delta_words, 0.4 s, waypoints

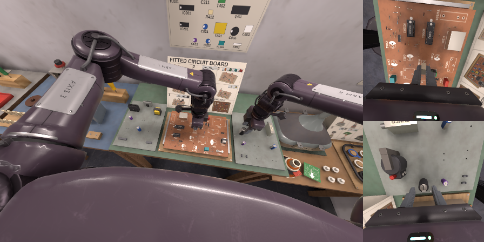R 341 570 304, 0 100 0, -15 0 -99, 44. L 73 554 305, 0 100 0, 15 0 99, 11. Base. Camera 634, 0 86 52, 100 0 0

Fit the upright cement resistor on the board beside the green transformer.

R right 1 down 19 L down 15 close 4 B500500500
